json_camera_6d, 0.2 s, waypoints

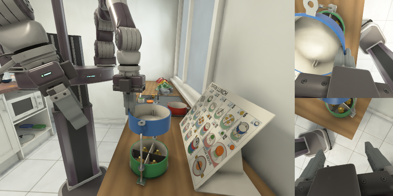R -171 36 318, 29 83 47, 54 26 -80, 94. L -59 44 449, -2 95 31, -98 -8 20, 4. Base. Camera 1250, 1 -95 -30
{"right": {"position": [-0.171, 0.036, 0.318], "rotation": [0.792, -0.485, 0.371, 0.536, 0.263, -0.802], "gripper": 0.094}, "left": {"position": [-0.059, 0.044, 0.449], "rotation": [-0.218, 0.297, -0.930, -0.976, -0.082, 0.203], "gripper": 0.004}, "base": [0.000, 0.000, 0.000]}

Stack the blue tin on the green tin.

{"right": {"position": [-0.171, 0.035, 0.318], "rotation": [0.792, -0.486, 0.371, 0.537, 0.263, -0.802], "gripper": 0.094}, "left": {"position": [-0.059, 0.060, 0.454], "rotation": [-0.218, 0.294, -0.931, -0.976, -0.074, 0.205], "gripper": 0.000}, "base": [0.000, 0.000, 0.000]}
